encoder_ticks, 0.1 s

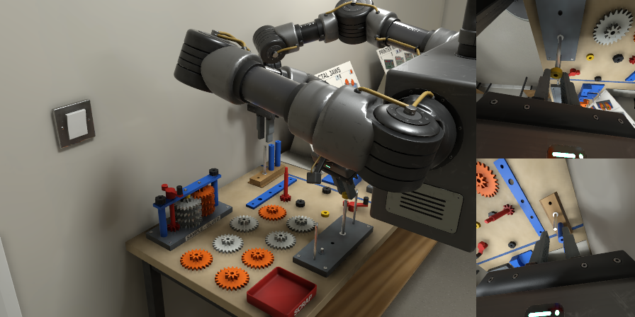R joints 103 13 -119 68 -71 21 -114, 632 -185 946, 0 0 -100, 98 -18 0, 25. L joints 102 3 -109 133 -44 -13 -71, 285 -46 938, -11 -42 -90, 97 -26 0, 19. Torso joints 731. Base. Camera -152 867 1487, 59 -69 -42, -77 -64 -2
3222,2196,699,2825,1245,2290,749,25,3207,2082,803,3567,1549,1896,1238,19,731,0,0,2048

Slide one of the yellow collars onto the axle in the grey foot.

3222,2196,699,2825,1245,2291,749,25,3200,2081,799,3564,1549,1890,1232,0,731,0,0,2048
